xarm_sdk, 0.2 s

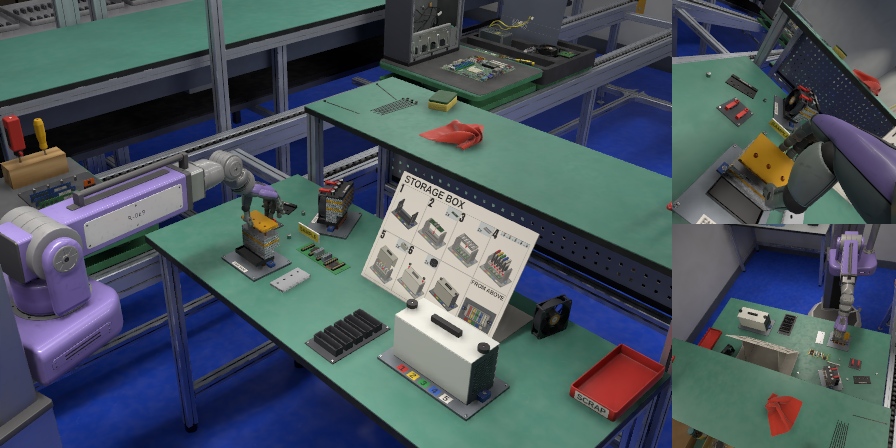R 667 -61 133, 0 -1 -100, 98 -19 0, 47, tips 15 14 122, 21 77 123, 4 75 123, -12 92 120, -28 92 103. Base. Camera -689 -1171 1165, 72 46 -52, 54 -84 0
arm.set_servo_cartesian([667.3, -60.9, 133.0, 179.9, 0.5, 78.9])
arm.set_gripper_position(427)
arm.move_thumb(15.4, 14.1, 122.1)
arm.move_index(20.5, 76.9, 123.2)
arm.move_middle(3.7, 75.0, 122.9)
arm.move_ring(-12.1, 91.7, 119.5)
arm.move_little(-27.6, 92.5, 102.9)
base.move(0.0, 0.0, 0.0)

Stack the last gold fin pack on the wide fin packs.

arm.set_servo_cartesian([667.1, -60.7, 120.7, 179.9, 0.5, 78.9])
arm.set_gripper_position(288)
arm.move_thumb(15.4, 18.9, 121.7)
arm.move_index(20.5, 75.5, 123.2)
arm.move_middle(4.7, 71.3, 122.7)
arm.move_ring(-12.1, 91.9, 119.5)
arm.move_little(-27.4, 92.1, 103.2)
